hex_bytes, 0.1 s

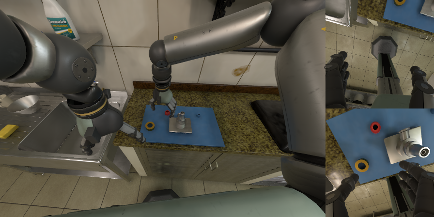R 2 436 383, 2 100 0, 95 -2 -31, 85, tips 0 -54 146, 23 48 147, 0 48 147, -23 49 147. L -138 306 145, 0 100 0, 99 0 10, 126, tips 0 76 145, 23 -74 147, 0 -74 147, -23 -74 147. Base. Camera 608, 0 74 67, 100 0 0

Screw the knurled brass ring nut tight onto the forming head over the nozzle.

7CC72A8758217EA7295BF80079C80B800800800800800800800800800800800800800800800000800800800800800800800800800800800800800800800
